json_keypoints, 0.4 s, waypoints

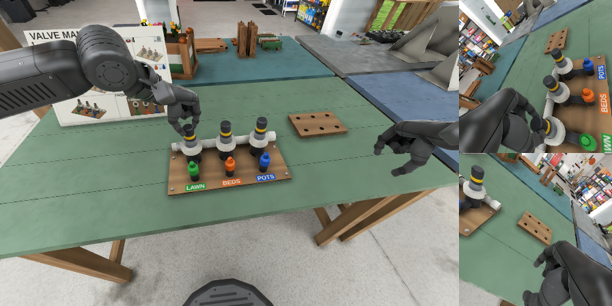R 363 -402 123, 0 0 -100, 100 0 0, 29, tips 14 16 124, 15 77 126, 7 43 74, -10 40 66, -22 39 60. L 504 58 133, 0 0 -100, -70 71 0, 10, tips 15 -29 124, 15 -65 125, 6 -44 68, -9 -40 60, -21 -39 55. Base. Head -6 41. Camera 138 -10 441, 66 -7 -75, -10 -100 1
{"right": {"points": [363.1, -402.8, 242.8, 338.4, -402.3, 122.8, 387.3, -402.6, 122.7], "thumb": [14.3, 16.2, 123.9], "index": [15.1, 76.8, 125.6], "middle": [6.6, 43.3, 74.0], "ring": [-9.9, 39.9, 66.3], "little": [-21.6, 38.7, 59.8]}, "left": {"points": [503.7, 58.6, 253.3, 493.0, 68.9, 133.3, 514.3, 47.4, 133.4], "thumb": [15.0, -29.2, 123.9], "index": [14.9, -65.3, 124.9], "middle": [6.4, -43.5, 68.2], "ring": [-9.4, -40.0, 60.4], "little": [-20.6, -39.4, 54.9]}, "base": [0.0, 0.0, 0.000], "head": [-0.100, 0.720]}

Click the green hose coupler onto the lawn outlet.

{"right": {"points": [363.3, -402.8, 242.7, 338.8, -402.3, 122.7, 387.4, -402.6, 122.6], "thumb": [14.4, 16.2, 124.0], "index": [15.4, 76.6, 125.3], "middle": [6.6, 43.7, 73.5], "ring": [-9.9, 40.0, 66.0], "little": [-21.3, 38.6, 59.8]}, "left": {"points": [503.7, 58.6, 253.9, 498.3, 67.2, 133.9, 508.4, 49.9, 133.9], "thumb": [17.2, -54.2, 114.2], "index": [19.3, -40.6, 115.2], "middle": [6.5, -44.1, 63.7], "ring": [-9.9, -40.6, 57.7], "little": [-20.7, -39.6, 52.6]}, "base": [0.1, 0.1, 0.000], "head": [-0.100, 0.712]}
